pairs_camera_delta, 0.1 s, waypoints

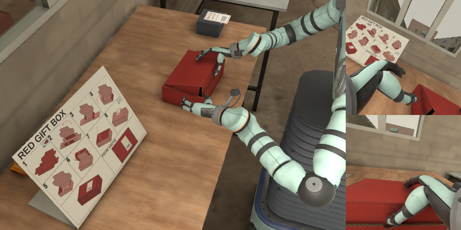R 133 -189 1471, -56 76 32, -66 -65 39, 81, tips 11 -7 103, 18 89 104, 6 92 104. L 75 -56 1254, -18 -46 87, 98 -15 13, 56, tips 12 -5 105, 18 -74 105, 4 -74 106. Base. Camera 1033, 0 -70 -72

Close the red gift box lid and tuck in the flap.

R: position x=+2 y=+9 z=+7 rotation rx=-4.3 ry=+6.9 rz=-6.7 thumb thumb_x=+2 thumb_y=-2 thumb_z=+0 index index_x=+0 index_y=+0 index_z=+0 middle middle_x=-4 middle_y=-7 middle_z=+2 | L: position x=+0 y=+0 z=+1 rotation rx=-0.1 ry=-0.3 rz=+0.4 grip=+1 thumb thumb_x=+0 thumb_y=+1 thumb_z=+0 index index_x=+0 index_y=+0 index_z=+0 middle middle_x=+0 middle_y=+0 middle_z=+0 | base forward=+0 left=+0 turn_left=+0.0
